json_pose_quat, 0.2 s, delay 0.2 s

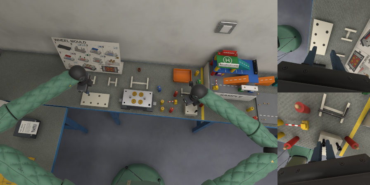R 642 -339 83, 0 0 -100, 40 -92 0, 13. L 709 308 172, 0 0 -100, 99 -10 0, 42. Base. Camera 280 -7 1248, 35 0 -94, 0 -100 0
{"right": {"position": [0.642, -0.339, 0.083], "rotation": [0.001, -0.979, -0.205, -0.002], "gripper": 0.013}, "left": {"position": [0.709, 0.308, 0.172], "rotation": [0.001, 0.743, 0.669, -0.002], "gripper": 0.042}, "base": [0.000, 0.000, 0.000]}

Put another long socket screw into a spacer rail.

{"right": {"position": [0.642, -0.338, 0.091], "rotation": [0.001, -0.979, -0.205, -0.003], "gripper": 0.000}}
